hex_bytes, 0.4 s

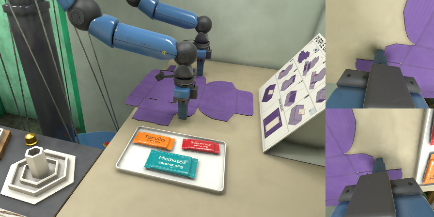R 87 470 699, 5 100 -1, -28 1 -96, 0. L 195 471 1067, 5 100 -2, -28 0 -96, 0. Base. Camera 483, 2 54 84, 100 -4 0

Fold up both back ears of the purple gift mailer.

7E07B080D7FE80080EFFF80987577A7EF7FC821FFF800800800
